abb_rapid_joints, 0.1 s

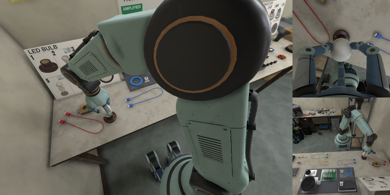R joints -36 15 101 -8 55 136, 370 273 100, 0 0 -100, -9 -100 0, 49, tips 0 -32 145, 28 17 145, -28 16 146. Torso joints 149. Base. Head -23 56. Camera 48 182 587, 52 -22 -83, -39 -92 0
MoveAbsJ [-36.3,14.7,101.3,-7.9,55.1,135.7], vmax, fine, tool0;
g_MoveTo 48.9;
Set_thumb [0.0,-32.4,145.4];
Set_index [28.2,16.8,145.0];
Set_middle [-28.1,15.7,145.6];
Set_torso [148.6];
Set_base [0.0,0.0,0.0];
Set_head [-23.0,55.6];

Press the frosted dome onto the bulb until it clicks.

MoveAbsJ [-36.4,14.4,101.2,-7.9,55.6,135.7], vmax, fine, tool0;
g_MoveTo 34.0;
Set_thumb [0.0,-5.7,134.2];
Set_index [-3.7,-1.8,127.9];
Set_middle [4.5,-3.6,127.8];
Set_head [-22.9,55.6];
